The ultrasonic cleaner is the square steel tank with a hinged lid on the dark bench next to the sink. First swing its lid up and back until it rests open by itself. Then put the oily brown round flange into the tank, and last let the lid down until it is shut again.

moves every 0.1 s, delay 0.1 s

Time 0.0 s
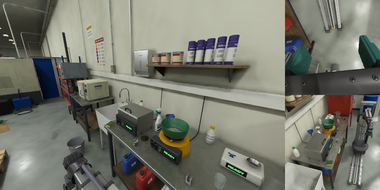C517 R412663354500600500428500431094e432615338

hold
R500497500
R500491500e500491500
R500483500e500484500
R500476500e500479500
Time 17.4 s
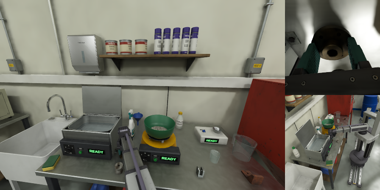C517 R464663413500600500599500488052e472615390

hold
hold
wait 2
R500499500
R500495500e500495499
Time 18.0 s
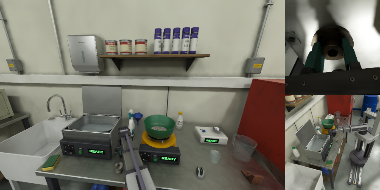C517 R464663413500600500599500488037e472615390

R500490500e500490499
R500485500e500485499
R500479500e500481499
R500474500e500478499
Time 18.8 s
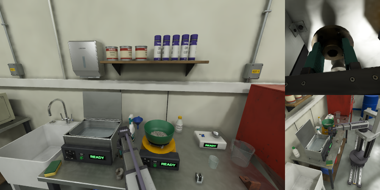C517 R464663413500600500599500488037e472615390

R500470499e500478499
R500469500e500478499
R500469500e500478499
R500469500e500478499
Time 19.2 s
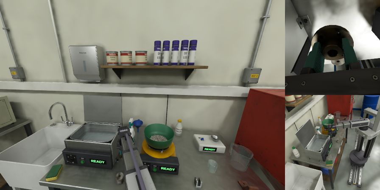C517 R464663413500600500599500488037e472615390

R500469500e500478499
R500469500e500478499
R501470500e501478499
R501469499e501478499
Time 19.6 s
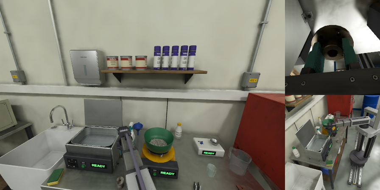C517 R464663413500600500599500488037e472615390

R500469499e500478499
R500470500e500478499
R500469500e500478500
R500470500e500478499
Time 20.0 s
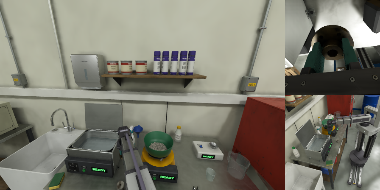C517 R464663413500600500599500488037e472615390

R500469500e500478499
R500470500e500478499
R500472500e500478499
R500477499e500479499
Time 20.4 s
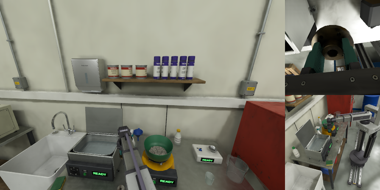C517 R464663413500600500599500488037e472613390

R500484499e500485499
R500492500
hold
hold
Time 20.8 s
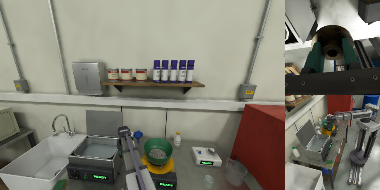C517 R464663413500600500599500488037e472615390

hold
hold
B502501500
B508506500
B516513500
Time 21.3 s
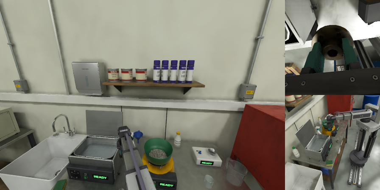C517 R464663413500600500599500488037e472615390

B524520500
B532526500
B539532500
B544537500
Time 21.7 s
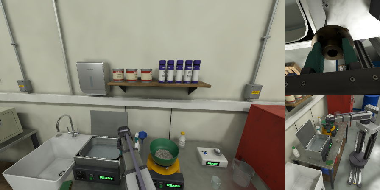C517 R464663413500600500599500488037e474615390

B548539499
B550541499
B550542500
B551542500
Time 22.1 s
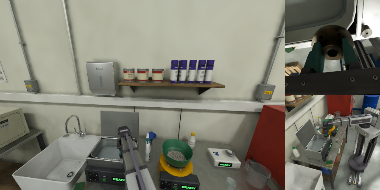C517 R464664413500600499599500488037e475615389

B549540500
B547539500
B543535500
B537530499
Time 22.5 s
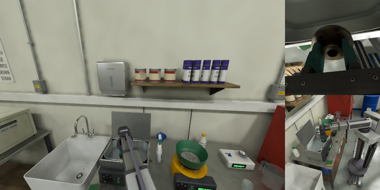C517 R464663413500600500599500488037e475615389

R502500500 B529525499
B522519500
B515512500
hold
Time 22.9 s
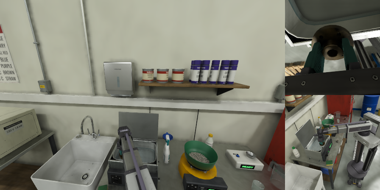C517 R464663413500600500599500488037e472615390

hold
hold
hold
hold
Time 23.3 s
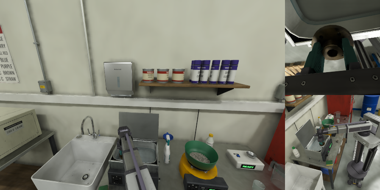C517 R464663413500600500599500488037e472615390

hold
hold
hold
hold
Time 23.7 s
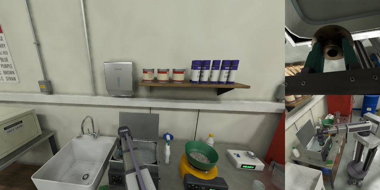C517 R464663413500600500599500488037e472615390

R503498505500510500500
R506498509500520500500
R507499512500525500500
R507501513500526500500
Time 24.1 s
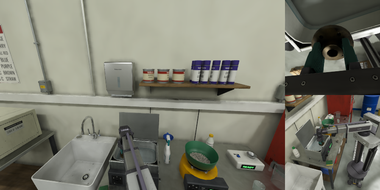C517 R465663416500600499595500470037e473615392

R508500513500527500500
R508500513500527500500
R508500513500526499500
R507500513500526499500
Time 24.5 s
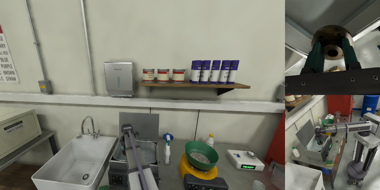C517 R469663422500600499576500434037e476615397

R507500513501526500500
R508499513501527500500
R508499513500527500500
R508500512500526500500
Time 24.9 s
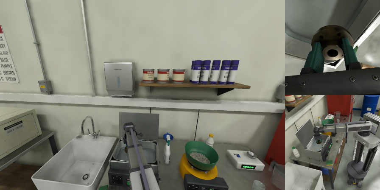C517 R472663427500600500548500413037e478615403

R508500513500526500500
R508500513500526500500
R507500512500525500500
R506500511500523500500
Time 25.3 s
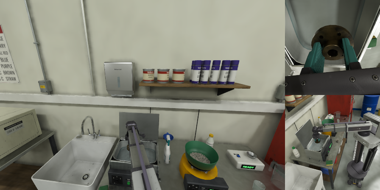C517 R475663433500600500506500400037e481615408

R504500507500514500500
hold
hold
hold
R500501499
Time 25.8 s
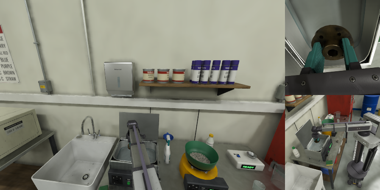C517 R477663436500600500489500401037e482615411

R500506499500501500500e500507499
R500512500e500514500
R500519500e500518500
R500524500e500522500
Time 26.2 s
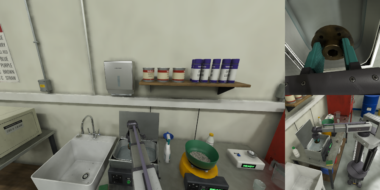C517 R477663436500600500488500401037e482614411

R500528500e500523499
R500528500e500523500
R500528500e500522499
R500527499e500522499
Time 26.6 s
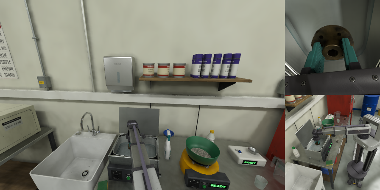C517 R477663436500600500488500401037e482613411

R500527499e500522499
R500528500e500522500
R500528500e500522500
R500528500e500522500
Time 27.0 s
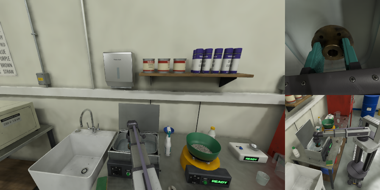C517 R477663436500600500488500401037e482613411

R500527500e500522499
R500527500e500522499
R500525499e500522499
R500520499e500522499
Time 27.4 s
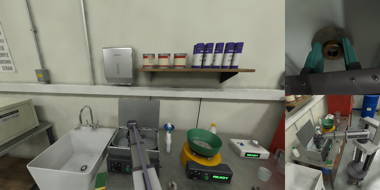C517 R477663436500600500488500401037e482613411

R500512500e500514500
Re500505500
hold
hold
